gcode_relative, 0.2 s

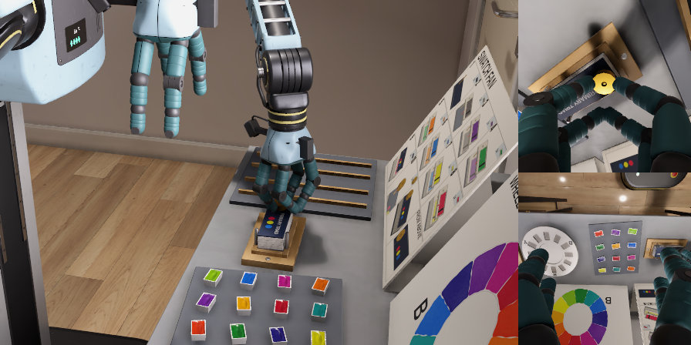R 365 -348 320, 0 0 -100, 0 100 0, 112, tips 19 -66 131, 19 66 131, -19 66 131, -19 -66 131. L 481 -86 59, 7 -5 -100, 61 80 0, 16, tips 18 15 129, 19 -17 130, -19 -5 126, -19 5 126. Base. Camera 579 -1092 611, -13 89 -44, 99 16 3

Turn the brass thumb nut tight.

T2 G91 G1 X-0.4 Y-1.5 Z0.1 A-0.1 B0.1 C-5.0 S1.0
